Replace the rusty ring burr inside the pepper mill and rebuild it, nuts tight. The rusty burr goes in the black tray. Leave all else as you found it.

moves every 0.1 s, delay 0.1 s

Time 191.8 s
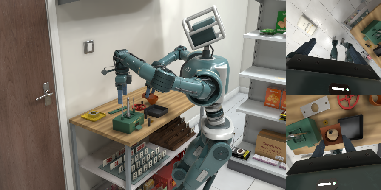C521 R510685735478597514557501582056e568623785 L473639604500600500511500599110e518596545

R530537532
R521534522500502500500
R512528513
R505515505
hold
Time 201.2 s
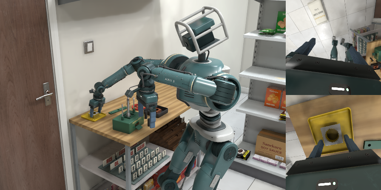C521 R414719734479597515558500582063e490631739 L502639541500600499461500592110e570596511

R500500500500500500460
R500500500500500500490
R500498500500500500490
R500489498500500500490
R501478494500499500500
R506471481500497501500
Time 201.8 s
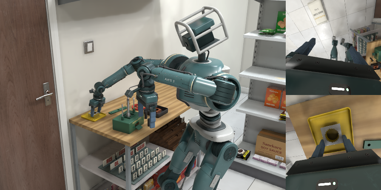C521 R414718734479597515558500582056e491631740 L501639541500600499461500592110e570596511

R512469469500495501500
R516468458500493500500
R518469453499493500500
R519470451499493500500
R519470450500492500500
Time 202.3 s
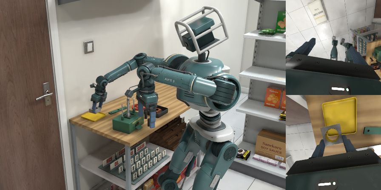C521 R421703718477597512550501587056e495626745 L501639541500600499461500592110e570596511

R519471450500492500500e495491496 Le500500500
R519472449500492500500e492490493
R520473449500492500500
R520473449499492500500
R520473450499492500500
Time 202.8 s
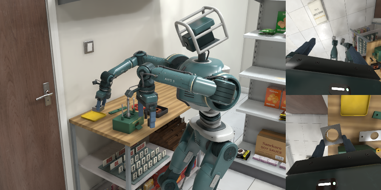C521 R431688692475596509537500593056e493622742 L501639541500600499461500592110e570596511

R520474449500492500500
R519474449500492500500e480489476
R520474448500492500500e480486474
R520474449500493500500e480485470
R521475449500493500500e480486466
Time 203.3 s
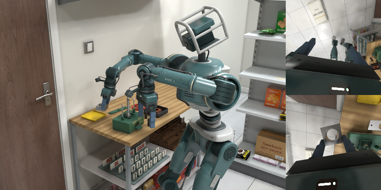C521 R442675665474597505523501597056e484617732 L501639541500600499461500592110e570596511

R520476449500492500500e481486463
R520477448499492500500e483485461
R521478448499492500500e485486457
R520479449500492500500e488485458
R518486456500493501500
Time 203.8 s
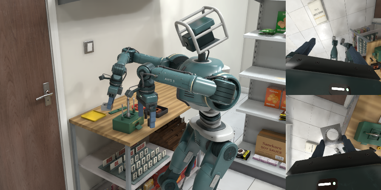C521 R453663638474597502509501600056e474609712 L501639541500600499461500592110e570596511

R514493465499495501500
R508497481
R502498493
R500499500500500500500
hold
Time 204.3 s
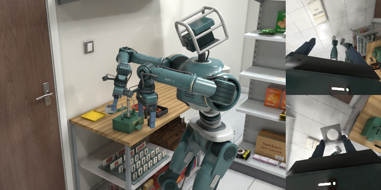C521 R459659624474597499502501600056e471606698 L501639541500600499461500592110e570596511

B500500499
B499499492
B496497479
B494494464
B492492450
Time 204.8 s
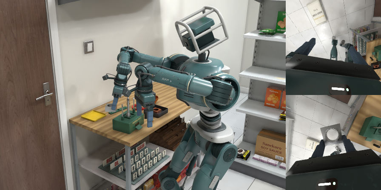C521 R459659629474597501506501600056e473606702 L498639544500600500465500594110e567596512

B490491439
B488491432
B487490427
B487490425
B488490427
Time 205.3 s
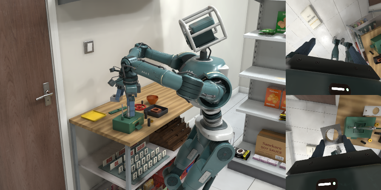C521 R464659665475597507529501596056e494606730 L482639573500600500488500599110e543596524

B489491433
B490492443
B492493454
B494495467
B497497482
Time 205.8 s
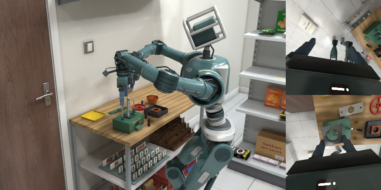C521 R476659695477597512549501587056e521606754 L474639602500600499510501600110e521596542

hold
hold
hold
hold
hold
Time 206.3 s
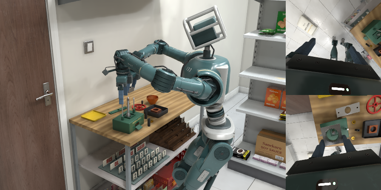C521 R477659697477597512551501586056e525606757 L474639604500600500511500599110e519596545

R501512499
R501526499
R501534499
R500533500
R500532500
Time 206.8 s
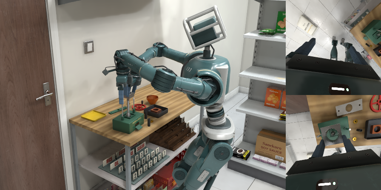C521 R478670697477597512551501586056e524611757 L474639604500600500512500599110e519596545

R500532500
R500533500
R501533500
R501532500e497513497
R501529499500499501500
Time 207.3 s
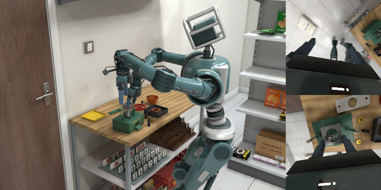C521 R478688697477597512551501586056e522620756 L474639604500600500512500599110e519596545

R500517499
R501506500
hold
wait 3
R500498499
R499498499
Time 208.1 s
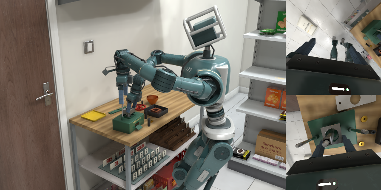C521 R478695697477596512550501587056e522623756 L474639604500600500512500599110e519596545

R499498499
hold
hold
R500505500502500502500
R500511500503501504500
R501513500503501504500
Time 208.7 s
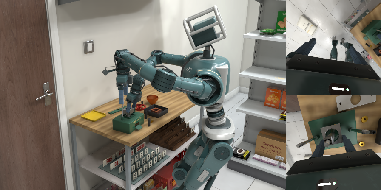C521 R477695697476596513550501586056e521624755 L474639604500600500512500599110e519596545

R501510500502500503500
R500509500
R500508500
hold
hold
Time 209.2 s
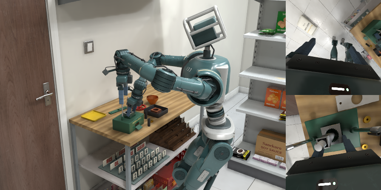C521 R477701697472595516551501586056e521627754 L474639604500600500512500599110e519596545

hold
R500501500500500500520
hold
hold
hold
hold
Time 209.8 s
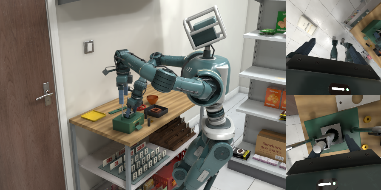C521 R477702697472595516551500586076e520627754 L474639604500600500512500599110e519596545

hold
R500492500
R500479500
R500468500
R500465500e502479502
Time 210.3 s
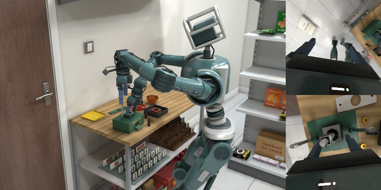C521 R477696697472595516551500586076e521625754 L474639604500600500512500599110e519596545

R499465501
R499464500
R499462502500497499500
R499459505499490498500
R497462515498482496500
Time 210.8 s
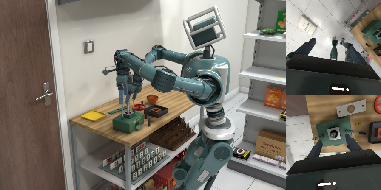C521 R477677698472595515547500588076e523615756 L474639604500600500512500599110e519596545

R493469530498476495500
R491483543499471494500
R490500550499467493500
R490516552500466493500
R491527550501466493500
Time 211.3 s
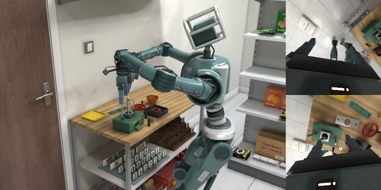C521 R473667717478598499500501600076e536613769 L474639604500600500512500599110e519596545

R493534546502467493500
R494541541502468494500e506513505
R495547536503470495500
R495550531504471495500
R497553525504472496500
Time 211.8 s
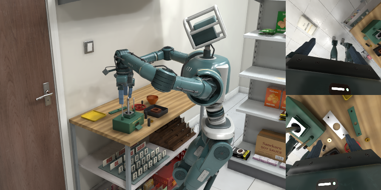C521 R469688739492599494446500584076e541621774 L474639604499600500512500599110e519595545

R498556520504473496500
R499555514504475497500
R499551508503478498500
R500537504502485499500
R501519501
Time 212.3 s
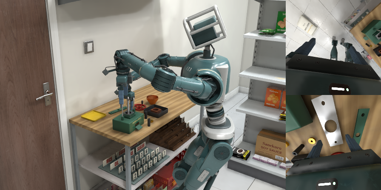C521 R468716747500600498415500553076e535633769 L474639604500600500512500599110e519596545

R500504500501498500500
hold
hold
R499504500
R499510500
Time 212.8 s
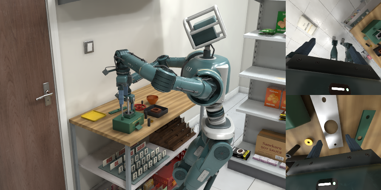C521 R468718747500600500413500550076e534635768 L474639604500600500512500599110e519596545

R500514500
R500513500
R500508500
hold
hold
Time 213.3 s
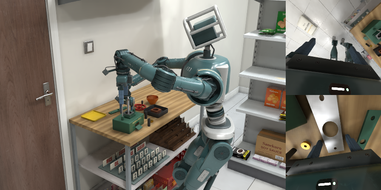C521 R468724747500600500414500550076e533638766 L474639604500600500512500599110e519596545

hold
R500500500500500500460
R500500500500500500460
R500500500500500500460
R500500500500500500460
R500500500500500500490
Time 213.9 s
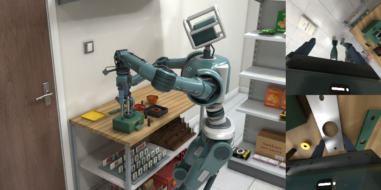C521 R468724747500600500414500550058e533638766 L474639604500600500512500599110e519596545

R500500500500500500490
R500491500500500500490
R500476500
R500460498
R501449495e507474510
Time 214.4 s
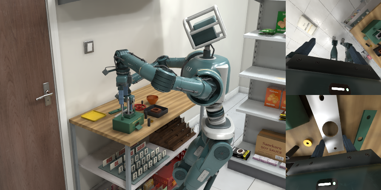C521 R468717747500600500413500550057e534636767 L474639604500600500512500599110e519596545

R502445491e505473508
R502443487e505474506
R504445483
R505446478500501500500
R506450473
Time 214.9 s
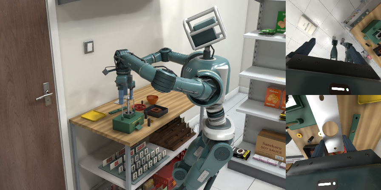C521 R470689741500600500413500550057e537623771 L474639604500600500512500599110e519596545

R507454469
R509458464499500500500
R510462459
R511471455
R511482453
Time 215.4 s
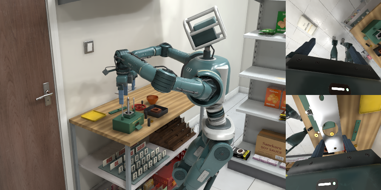C521 R475666722499600500414499551057e535614769 L474639604500600500512500599110e519596545

R510499460e486493486
R507516471
R504528484
R502533494
R501524499
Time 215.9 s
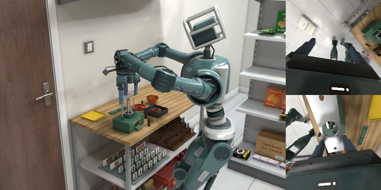C521 R479672707500600500414500551057e529613762 L474639604500600500512500599110e519596545

R501512501
hold
hold
hold
R499502500500499500500
R498504500
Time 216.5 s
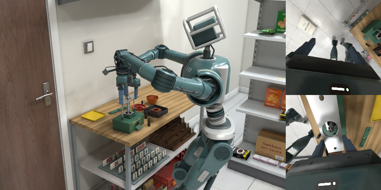C521 R479677707500600500414500551057e528616763 L474639604500600500512500599110e519596545

R499507500
R500508500
R500506500
hold
R500499500499499500500
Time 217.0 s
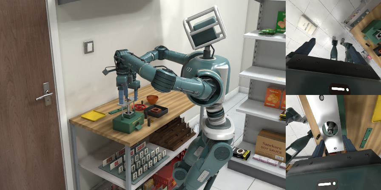C521 R478680707500600500413500550057e528617762 L474639604500600500512500599110e519596545

hold
hold
R500502501
R499504503
R499505503
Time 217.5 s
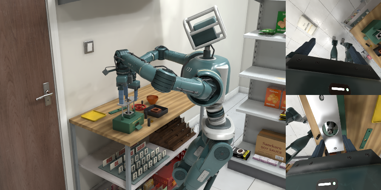C521 R479681707500600499413500549057e528617763 L474639604500600500512500599110e519596545

R499505502
R499504501
R500502499
R501502497
R501502496500500501500
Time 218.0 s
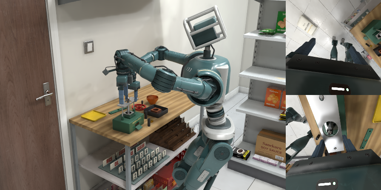C521 R478682707500600499413500549057e528618763 L474639604500600500512500599110e519596545

R501502496
hold
R500501499
R500502501
hold
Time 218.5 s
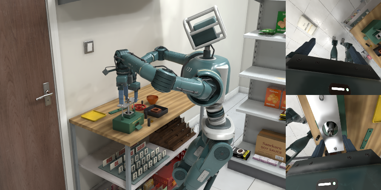C521 R479682707499600500413499550057e528618762 L474639604500600500512500599110e519596545

R500500501
hold
hold
R500512500
R500524499
R500530499
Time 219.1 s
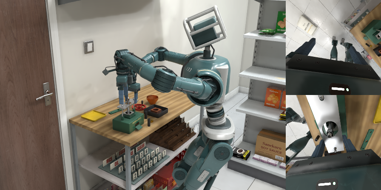C521 R478686707499600499413500550057e528619763 L474639604500600500512500599110e519596545

R500528500
R501524500
R501518500
R500509500
R500503499
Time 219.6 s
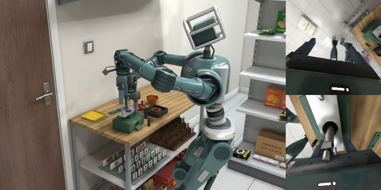C521 R478699707499600499413500550057e527626762 L474639604500600500512500599110e519596545

hold
hold
R500501500500500500540
R500500500500500500540
R500499500500500500540
R500496500500500500540
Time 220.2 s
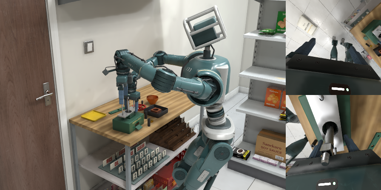C521 R478699707500600499413500550071e527626761 L474639604500600500512500599110e519596545

R500485500500500500534e500489501
R500473500
R499464500
R500462500
R500462500
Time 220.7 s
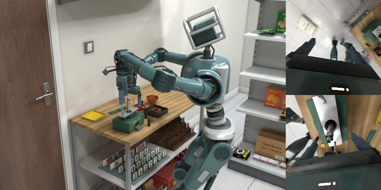C521 R478687707499600499413500550109e527621762 L474639604500600500512500599110e519596545

R500463501
R502468505
R504476512
R511490527
R517504543
